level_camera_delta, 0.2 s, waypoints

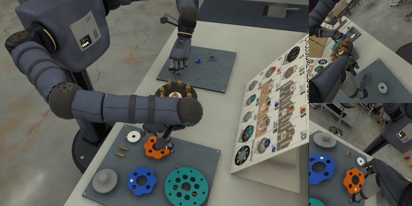R -54 660 442, 0 100 0, -83 0 56, 68, tips 16 -10 123, 15 104 124, 6 43 74, -10 40 66, -22 39 59. L 33 665 809, 0 100 0, 42 0 91, 28, tips 16 -17 107, 16 -77 108, 6 -44 74, -10 -40 66, -21 -39 60. Base. Camera 707, -7 73 68, 100 9 0

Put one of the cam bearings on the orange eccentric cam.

R500500499500501499499t500500500i500500500m500501499l500500500 L501514501500492500501t500500500i500500500m500500500r500500499l499500499 B500500500
